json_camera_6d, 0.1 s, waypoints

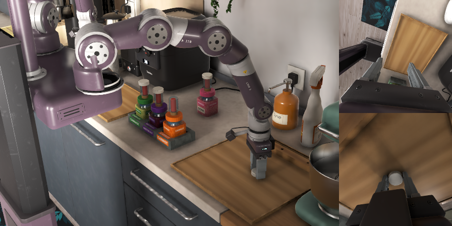R 279 181 1576, 5 89 46, 18 44 -88, 42. L -303 -178 1986, 4 89 45, 70 -34 62, 69. Base. Camera 914, -5 -89 -46
{"right": {"position": [0.279, 0.181, 1.576], "rotation": [0.982, -0.128, 0.141, 0.184, 0.440, -0.879], "gripper": 0.042}, "left": {"position": [-0.303, -0.178, 1.986], "rotation": [-0.711, -0.288, 0.641, 0.702, -0.343, 0.625], "gripper": 0.069}, "base": [0.000, 0.000, 0.000]}

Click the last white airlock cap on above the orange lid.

{"right": {"position": [0.279, 0.180, 1.575], "rotation": [0.981, -0.132, 0.139, 0.184, 0.441, -0.878], "gripper": 0.028}, "left": {"position": [-0.303, -0.178, 1.986], "rotation": [-0.711, -0.287, 0.642, 0.702, -0.342, 0.625], "gripper": 0.069}, "base": [0.000, 0.000, 0.000]}
